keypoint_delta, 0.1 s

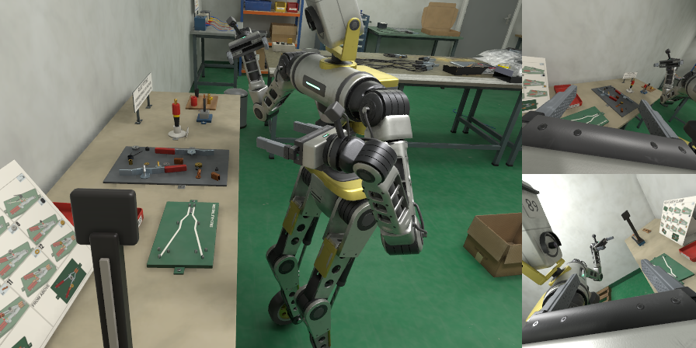R -27 239 1233, 11 7 -99, -91 41 -7, 110. L 60 301 723, -74 7 66, 66 -2 75, 110. Base. Camera 648, 3 48 88, 100 -6 0

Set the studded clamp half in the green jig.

R501500500499500500499500500 L500500500 B508500552
